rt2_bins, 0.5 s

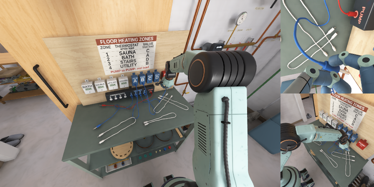R 584 -194 194, 31 -16 -94, 84 -43 35, 21, tips 0 28 100, 13 4 134, -13 4 134. Base. Camera 53 186 685, 72 -21 -66, -28 -96 0

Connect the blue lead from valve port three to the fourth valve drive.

0 182 149 124 127 124 213 245 128 128 128 128 128 128 128 128 128 128 128 128
